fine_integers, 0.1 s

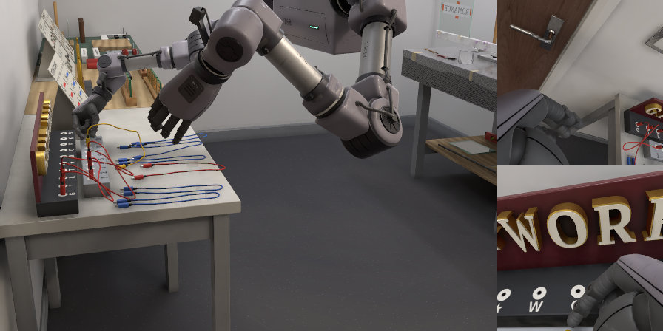R 493 -574 80, 10 67 -73, 89 -39 -23, 6, tips 13 31 124, 22 61 126, 5 44 68, -12 41 60, -27 38 55. L 498 250 369, -33 -83 -46, -84 2 55, 96, tips 15 12 123, 26 -105 124, 5 -106 125, -16 -106 122, -40 -102 103. Base. Camera 905 1316 648, -43 -84 -34, -89 46 0
49299,-57393,7982,-21402,-12749,-6213,628,1312,3150,12407,2169,6127,12612,500,4429,6754,-1156,4143,5971,-2726,3824,5511,49770,25005,36874,16546,-12328,3291,9600,1505,1200,12308,2592,-10545,12443,500,-10622,12529,-1612,-10635,12168,-3973,-10205,10316,0,0,0

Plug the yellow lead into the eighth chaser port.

49306,-57381,7973,-21397,-12752,-6216,614,1415,3204,12409,2143,6155,12629,500,4429,7254,-1156,4043,6471,-2726,3724,5911,49756,25001,36841,16544,-12327,3290,9600,1500,1195,12310,2592,-10541,12444,500,-10617,12530,-1612,-10634,12168,-3972,-10201,10319,-6,-19,-2
